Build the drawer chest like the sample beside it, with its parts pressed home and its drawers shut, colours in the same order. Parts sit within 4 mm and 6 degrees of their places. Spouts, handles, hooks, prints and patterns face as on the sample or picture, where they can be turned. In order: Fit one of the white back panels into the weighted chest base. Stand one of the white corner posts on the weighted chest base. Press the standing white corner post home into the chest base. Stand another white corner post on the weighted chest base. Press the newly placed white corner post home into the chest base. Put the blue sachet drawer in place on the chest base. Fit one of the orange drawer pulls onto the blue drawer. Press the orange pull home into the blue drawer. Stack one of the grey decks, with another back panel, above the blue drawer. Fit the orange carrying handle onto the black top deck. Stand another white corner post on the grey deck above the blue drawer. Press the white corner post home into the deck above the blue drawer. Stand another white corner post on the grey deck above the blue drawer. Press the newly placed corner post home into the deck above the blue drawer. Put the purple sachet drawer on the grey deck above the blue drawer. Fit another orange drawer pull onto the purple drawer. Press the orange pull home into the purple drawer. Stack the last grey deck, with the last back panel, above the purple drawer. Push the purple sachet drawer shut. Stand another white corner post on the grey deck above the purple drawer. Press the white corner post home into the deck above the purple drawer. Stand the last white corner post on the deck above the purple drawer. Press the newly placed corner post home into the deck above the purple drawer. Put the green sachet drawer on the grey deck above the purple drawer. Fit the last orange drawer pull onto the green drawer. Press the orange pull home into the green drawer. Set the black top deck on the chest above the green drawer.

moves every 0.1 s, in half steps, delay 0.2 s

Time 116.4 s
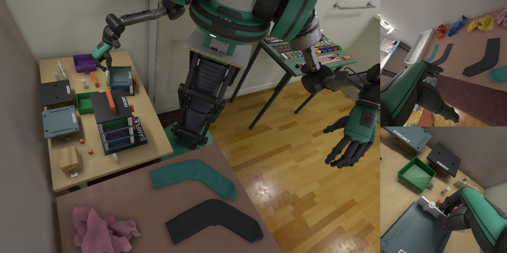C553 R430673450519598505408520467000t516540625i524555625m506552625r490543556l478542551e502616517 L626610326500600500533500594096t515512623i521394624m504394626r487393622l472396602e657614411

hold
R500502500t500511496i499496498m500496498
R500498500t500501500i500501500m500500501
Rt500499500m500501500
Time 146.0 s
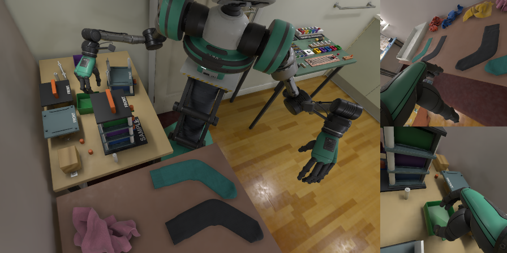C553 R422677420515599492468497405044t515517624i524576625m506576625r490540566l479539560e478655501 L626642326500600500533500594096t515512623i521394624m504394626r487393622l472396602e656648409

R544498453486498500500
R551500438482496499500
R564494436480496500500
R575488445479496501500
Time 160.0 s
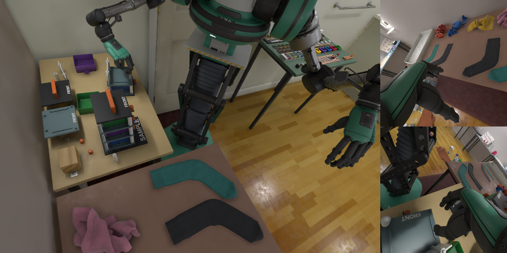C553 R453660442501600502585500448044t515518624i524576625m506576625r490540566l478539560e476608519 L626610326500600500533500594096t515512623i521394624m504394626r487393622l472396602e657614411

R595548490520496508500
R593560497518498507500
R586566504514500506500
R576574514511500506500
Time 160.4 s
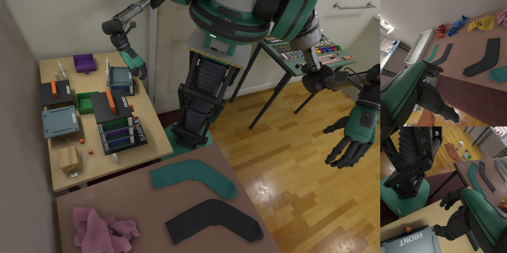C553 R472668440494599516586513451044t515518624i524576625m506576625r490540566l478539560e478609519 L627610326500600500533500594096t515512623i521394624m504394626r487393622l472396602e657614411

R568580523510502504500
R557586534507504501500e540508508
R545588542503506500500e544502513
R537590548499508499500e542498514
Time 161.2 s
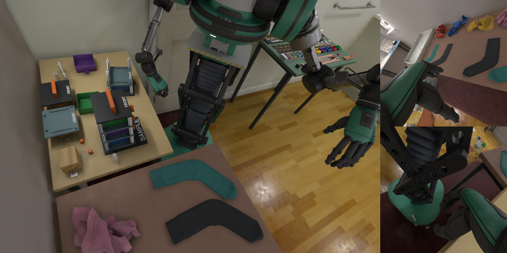C553 R496705454494597525582519447044t515518624i524576625m506576625r490540566l478539560e493611522 L626610326500600500533500594096t515512623i521394624m504394626r487393622l472396602e657614411

R517568540482532493500e540498506
R510554533482532493500e538498504
R507546527480532494500e535502499
R507546521480532497500e521506496
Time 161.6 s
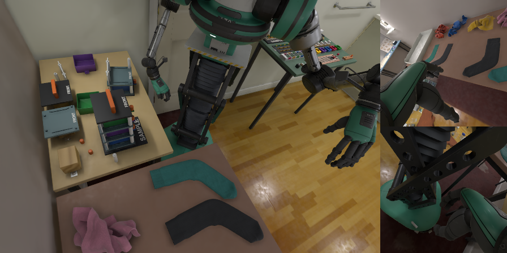C553 R501721464503599515569509429044t515518624i524576625m506576625r490540566l478539560e501611523 L626610326500600500533500594096t515512623i521394624m504394626r487393622l472396602e657614411

R506552517482530499500e507514487
R504552510487518499500e496524479
R500544506e496526476
R500526500
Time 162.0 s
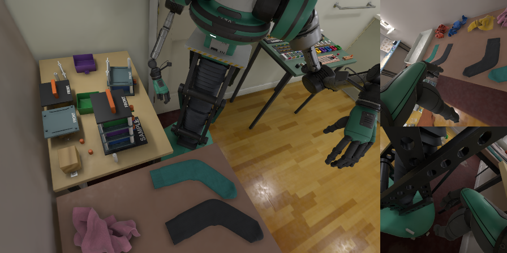C553 R503732467508600501552497415044t515518624i524576625m506576625r490540566l478539560e504614520 L626610326500600500533500594096t515512623i521394624m504394626r487393622l472396602e657613411

R500506497500500500500
hold
hold
R500500500
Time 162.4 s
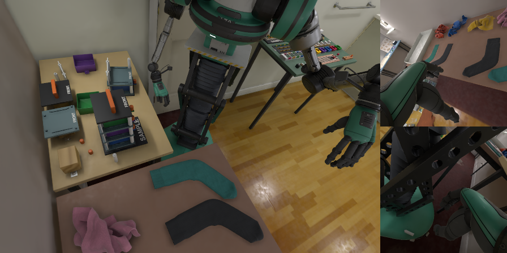C553 R503737467508600499551496414044t515518624i524576625m506576625r490540566l478539560e503616518 L626610326500600500533500594096t515512623i521394624m504394626r487393622l472396602e657614410

R500504500 L499504501
R500512500e504512499 L500512500e499512501
R500520500e507522499 L500520500e499522499
R501528501e508530500 L500530500e500532497
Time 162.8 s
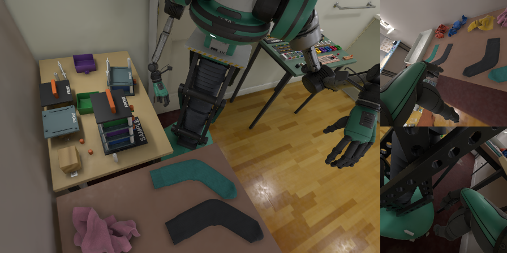C553 R503737467508600499551496414044t515518624i524576625m506576625r490540566l478539560e504617518 L626611326500600500533500594096t515512623i521394624m504394626r487393622l472396602e657614411

R499532501e507536501 L500534500e501538496
R500542503e507542499 L500542500e500544497
R501550501e506548494 L500548500e499548499
R500554500e506550489 L499554499e497550503
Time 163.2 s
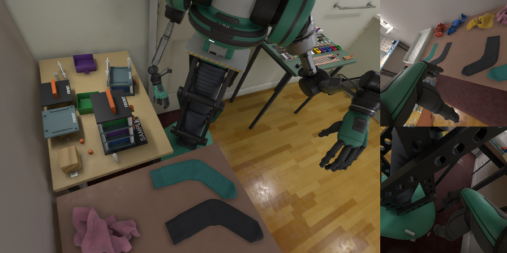C553 R503744468508600499551496414044t515518624i524576625m506576625r490540566l478539560e505625517 L626618326500600500533500594096t515512623i521394624m504394626r487393622l472396602e657623411

R500548500e504546493 L499550499e499546501
R500542500e503542494 L500544500e499544499
R500538500e503538497 L500538500e499542496
R500538500e503538497 L500540500e499542496
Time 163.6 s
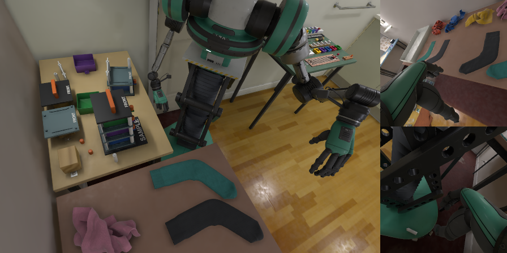C553 R503756468508600499551496414044t515518624i524576625m506576625r490540566l478539560e506635515 L626629326500600500533500594096t515512623i521394624m504394626r487393622l472396602e657633411

R500540500501500499500e501540496 L500542500e499542496
R500544500e503542494 L500544500e497544497
R500542500e503540494 L500540500501500499500e499544496
R500538503e503536497 L500538500e500542494
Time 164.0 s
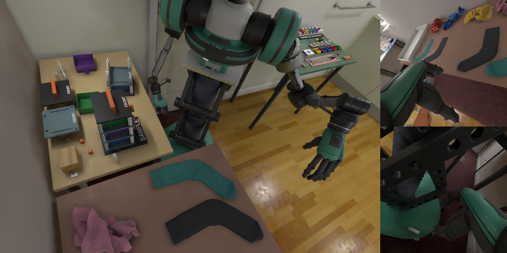C553 R503765468508600500551496414044t515518624i524576625m506576625r490540566l478539560e507644514 L626639326500600500533500594096t515512623i521394624m504394626r487393622l472396602e656643411

R499540501e503538494 L500540500e499544496
R500540500e503540494 L500542500e497546497
R500542500e503540492 L500544500e497546497
R500542500e501538493 L499542499e497544497
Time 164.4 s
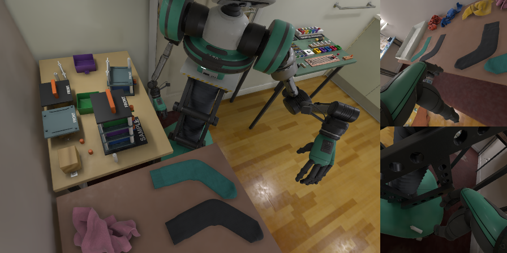C553 R503774468508600500551496414044t515518624i524576625m506576625r490540566l478539560e507653513 L626648326500600500533500594096t515512623i521394624m504394626r487393622l472396602e656652410

R500542500e503540492 L500542500e497544497
R500540500e504538493 L500540500e499544496
R501542501501500501500e503540492 L500544500e499546496
R500542500e503540492 L500544500e496548496
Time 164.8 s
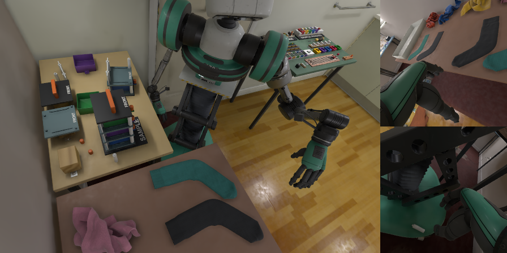C553 R503783468508600500551496414044t515518624i524576625m506576625r490540566l478539560e508661511 L626657326501600500533500594096t515512623i521394624m504394626r487393622l472396602e655662410

R500542500e501540490 L500542500e496548496
R500542500e501540490 L499540499e497546494
R500540500e501540490 L499540499e497546494
R500542500e503540489 L500542500e496546496
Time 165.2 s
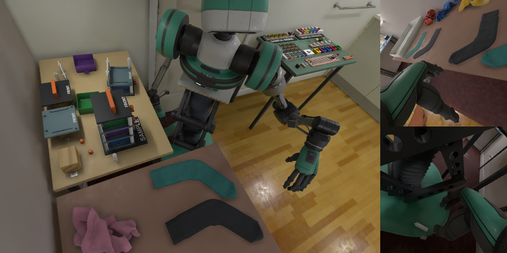C553 R503792468508600501551497414044t515518624i524576625m506576625r490540566l478539560e508670509 L626666326500600500533500594096t515512623i521394624m504394626r487393622l472396602e655672409

R500542500e503540489 L500542500e496546496
R500540500e503540489 L500540500e497546494
R500540500e503540489 L499540501e497548494
R499540499e503540489 L501538501e496548493
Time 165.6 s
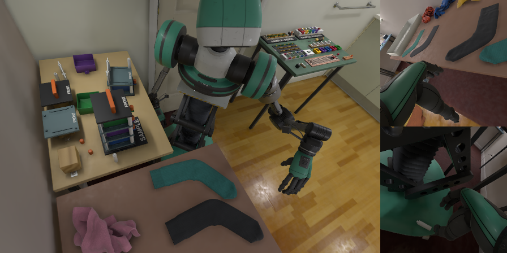C553 R503801468508600501551497414044t515518624i524576625m506576625r490540566l478539560e509679507 L626675326500600500533500594096t515512623i521394624m504394626r487393622l472396602e654682408

R499538499e504538490 L500536500e497546492
R500532497e506534492 L500530500e499544487
R500524497e507528496 L499522501e501538484
R499514499497500500500e506518497 L501512501499500501500e501526490
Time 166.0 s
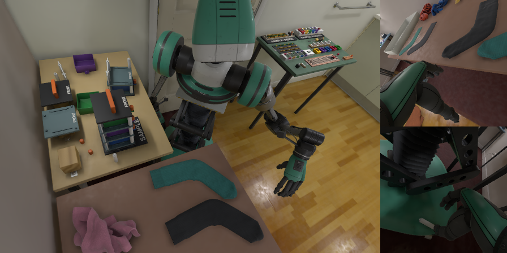C553 R503809468508600501551497414044t515518624i524576625m506576625r490540566l478539560e510687505 L626683326500600500533500594096t515512623i521394624m504394626r487393622l472396602e653692406

R499506499e504510496 Le500510497
L500500503
R500502500
hold
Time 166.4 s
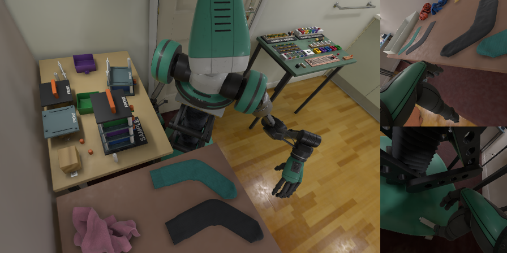C553 R503811467508600499551495414044t515518624i524576625m506576625r490540566l478539560e511689504 L626685326500600499533501594096t515512623i521394624m504394626r487393622l472396602e653696405

hold
R501514501t500502500i500498500m500499500
R501526501500500503500t500505500i500495500m500495500e487516490
R501536501e482520487
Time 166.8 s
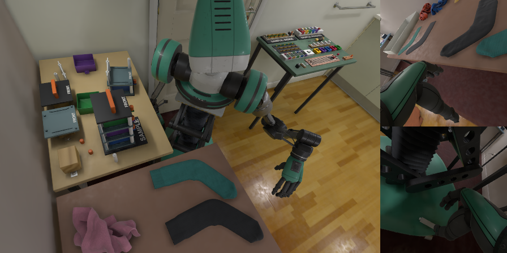C553 R503812467508600499551495414044t515518624i524576625m506576625r490540566l478539560e510690503 L626685326500600499533501594096t515512623i521394624m504394626r487393622l472396602e653696405

R500542500500502506500t500505500i500498500m500498500e479526482
R500546500500502506500t501515497i499493499m500494498r500501498l501501498e480528477
R500544503500500506500t500502500i500498500m500499500r500501500l501500500e487530473
R500538503t499496500i500501500r500500501 L500502500
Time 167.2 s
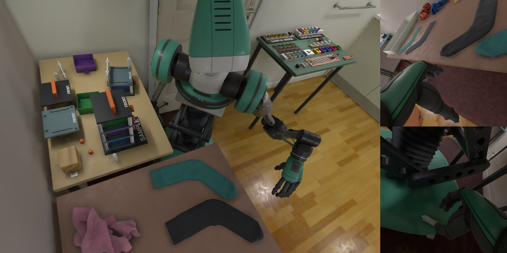C553 R503820467505600499550497414033t515524624i524571625m506572625r490540566l478539560e506695500 L626685326500600499533501594096t515512623i521394624m504394626r487393622l472396602e653696405

R501528501500502503500t499492501
R500516500
hold
hold
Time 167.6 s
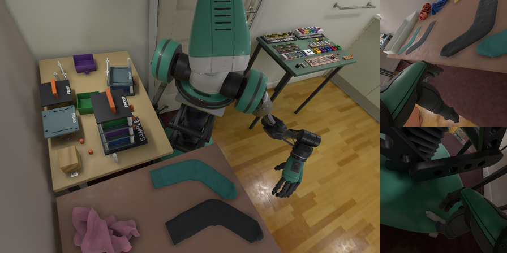C553 R503827468502600499550498413033t515523624i524571625m506571625r490540566l479539560e505700495 L626685326500600499533501594096t515512623i521394624m504394626r487393622l472396602e653696405

hold
R500508503501498501500t500504500i500496500m500496500
R500516503503498503500t501511498i500496499m500496499r500500499l500500499
R500516500t500502500i500499500m500499500r500500499l500501500
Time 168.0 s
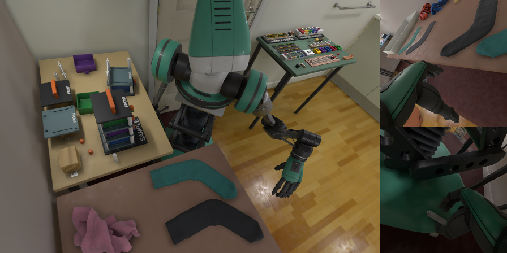C553 R503828468502600499550498413033t515523624i524571625m506571625r490540566l479539560e505700494 L626685326500600499533501594096t515512623i521394624m504394626r487393622l472396602e653696405

R500514500t500504500i500498500m500498500
R501510501t501515496i499492499m500492498r500500498l500500498
R500506500t500500501i500500501m500499500r500500501l500499500
Rt500494502i500501501m500502501r500500501
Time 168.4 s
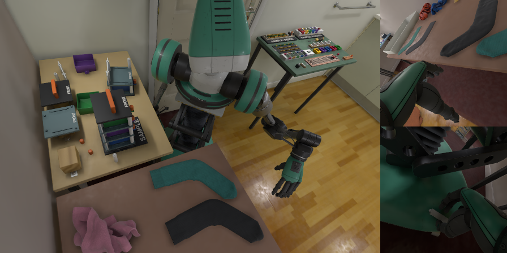C553 R503831468501600500551500414023t515529624i524567625m506567625r490540565l479540559e505703492 L626685326500600499533501594096t515512623i521394624m504394626r487393622l472396602e653696405

Rl500500501
hold
Rt500499500
Rt500505500i500496500m500497500
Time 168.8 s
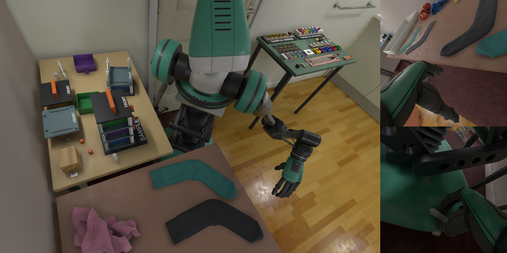C553 R503832468501600500551500414024t515527625i523566626m506567625r490540566l479539559e505703491 L626685326500600499533501594096t515512623i521394624m504394626r487393622l472396602e653696405

Rt500507500i500494500m500495500
R500502500t500507500i500494500m500495500
Rt500506500i500494500m500495500
Rt500506500i500494500m500495500
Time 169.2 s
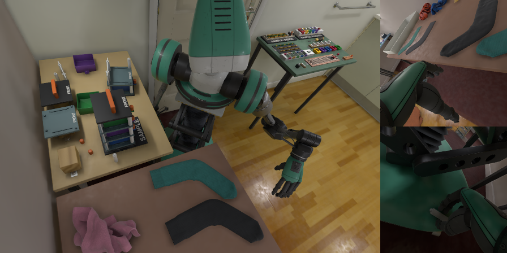C553 R503832468501600500551500414016t515532625i523562626m506563625r490540566l478539559e504703491 L626685326500600500533501594096t515512623i521394624m504394626r487393622l472396602e653696405

Rt500501499i500498499m500495500
Rt500503499i500497499m500499500
Rt500509497i499495498m500499498r500500499
Rt501514496i499494498m500497498r500500497l501500497
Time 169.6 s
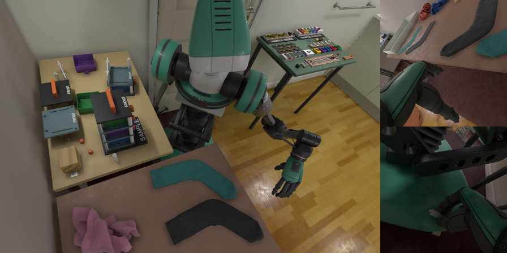C553 R503832468501600500551500414010t515534625i524559626m506559626r490540566l478539559e504703491 L626685326500600500533501594096t515512623i521394624m504394626r487393622l472396602e653696405

Rt501510498i499495499m500497499r500500498l501500498
Rt500502499i500499499m500499500r500500501l500500501
Rt500498500i500501500m500500501
Rt500497500i500502500m500501500
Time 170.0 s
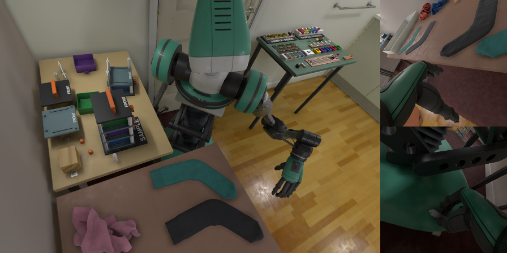C553 R503832468501600500551500414008t515536625i524558626m507559625r490540564l479539557e504703491 L626685326500600500533501594096t515512623i521394624m504394626r487393622l472396602e653696405

Rt500497500i500502500m500502500
Rt500497500i500503500m500503500
Rt500496500i500504500m500504500
Rm500502500
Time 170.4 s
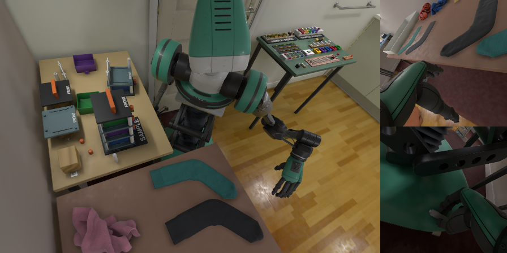C553 R503832468501600500551500414014t515532625i524560626m507561626r490540566l478539559e504703491 L626685326500600500533501594096t515512623i521394624m504394626r487393622l472396602e653696405

Rt500499500i500501500
hold
Rt500501500
hold
